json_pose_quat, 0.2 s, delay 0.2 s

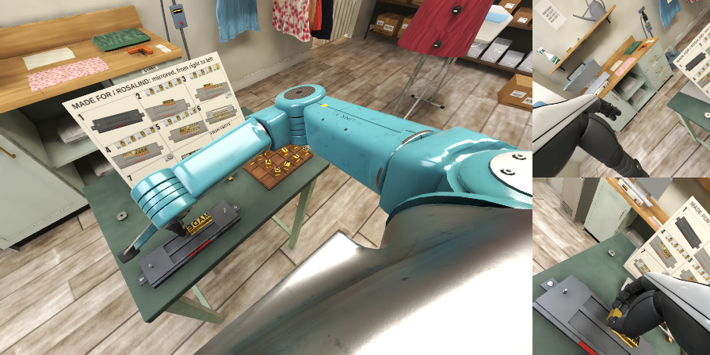R 409 -6 61, -14 -2 -99, 99 10 -14, 13, tips 15 33 124, 24 61 125, 7 61 125. L 504 353 420, 0 0 -100, -100 0 0, 96, tips 15 12 123, 21 -106 124, 4 -106 125. Base. Head -38 52. Camera 119 -46 520, 49 -38 -79, -61 -79 0
{"right": {"position": [0.409, -0.006, 0.061], "rotation": [0.046, -0.670, -0.739, 0.052], "gripper": 0.013, "thumb": [0.015, 0.033, 0.124], "index": [0.024, 0.061, 0.125], "middle": [0.007, 0.061, 0.125]}, "left": {"position": [0.504, 0.353, 0.420], "rotation": [0.000, 0.707, -0.707, 0.000], "gripper": 0.096, "thumb": [0.015, 0.012, 0.123], "index": [0.021, -0.106, 0.124], "middle": [0.004, -0.106, 0.125]}, "base": [0.000, 0.000, 0.000], "head": [-0.660, 0.906]}

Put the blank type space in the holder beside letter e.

{"right": {"position": [0.410, -0.006, 0.049], "rotation": [0.057, -0.662, -0.744, 0.066], "gripper": 0.000, "thumb": [0.016, 0.042, 0.122], "index": [0.023, 0.057, 0.124], "middle": [0.006, 0.057, 0.124]}, "head": [-0.658, 0.905]}
